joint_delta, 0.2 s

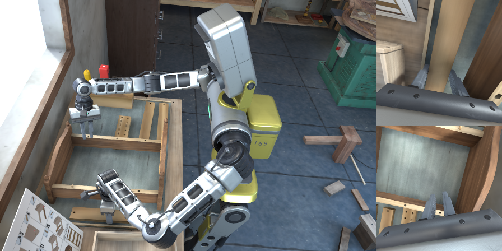R joints 66 16 -49 54 67 -96 -86, 571 -119 172, -6 28 -96, 91 40 6, 17. L joints 54 34 -77 89 60 -81 53, 442 156 30, 0 0 -100, -2 -100 -1, 49. Torso joints 467. Base. Camera 285 884 1166, -9 -74 -67, -99 2 11

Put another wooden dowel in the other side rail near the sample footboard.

R478564493537517469355500 L501500500501500499501490
